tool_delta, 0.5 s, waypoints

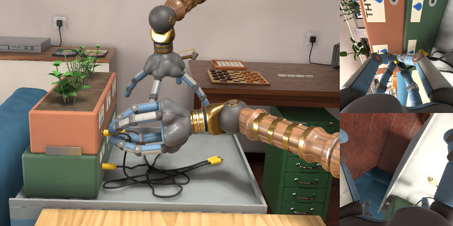R 1 409 1439, 7 98 20, -33 21 -92, 195, tips 0 -136 159, 137 0 162, 1 137 162, -139 0 162. L -114 370 1022, -99 17 -1, 11 70 71, 12, tips 0 18 180, 16 0 179, 0 -13 179, -15 1 179. Camera 510, 1 30 96, 100 -3 0

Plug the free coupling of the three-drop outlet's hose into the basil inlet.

R500500500t500500500i501500499m500501499r500500500 L498503488500500500512t500504500i505500500m500492500r494500500
